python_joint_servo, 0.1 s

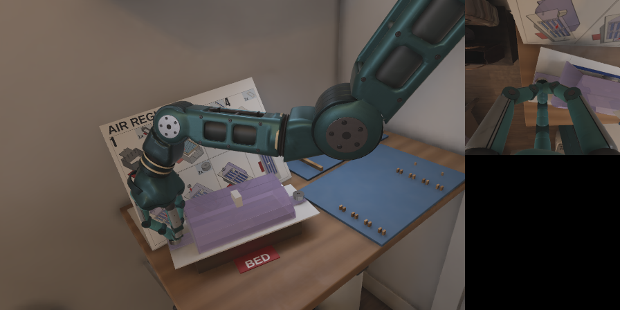R joints -52 24 73 14 -63 156, 364 398 84, -1 -6 -100, -28 -96 6, 0, tips 0 -6 151, 5 3 151, -5 3 152. Torso joints 803. Base. Camera -157 422 525, 83 -27 -49, -37 -92 -12
arm.servo_j([-0.910, 0.422, 1.270, 0.242, -1.096, 2.720])
arm.gripper.move(0.000)
arm.move_thumb(0.000, -0.006, 0.151)
arm.move_index(0.005, 0.003, 0.151)
arm.move_middle(-0.005, 0.003, 0.152)
torso.move(0.803)
base.move(0.000, 0.000, 0.000)

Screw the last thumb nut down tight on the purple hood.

arm.servo_j([-0.890, 0.434, 1.269, 0.341, -1.156, 2.545])
arm.move_thumb(0.000, -0.002, 0.150)
arm.move_index(-0.001, 0.000, 0.149)
arm.move_middle(0.001, 0.000, 0.148)
